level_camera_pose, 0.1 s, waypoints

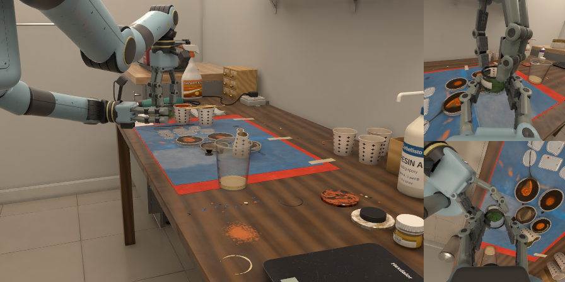R -134 224 1138, 0 100 -1, 71 1 71, 41. L -129 259 1137, 100 0 -9, -9 0 -100, 47. Camera 1144, 0 29 96, 100 0 0
R466556535500600499571501571041 L468565534600500491491500400047

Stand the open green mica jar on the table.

R466556535500600500571500570031 L468565534600501490490500400066
